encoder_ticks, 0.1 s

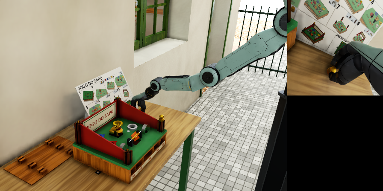R joints 55 38 34 -4 -36 7, 504 -582 37, 0 1 -100, 51 -86 0, 22, tips 19 35 148, 31 77 150, 8 77 150, -14 49 80. Torso joints 779. Base. Camera 917 861 857, -27 -87 -42, -96 28 4
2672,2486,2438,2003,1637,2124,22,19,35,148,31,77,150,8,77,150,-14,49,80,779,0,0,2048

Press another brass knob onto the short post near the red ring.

2671,2503,2383,1993,1674,2137,9,19,41,148,31,70,150,8,74,150,-14,49,79,779,0,0,2048
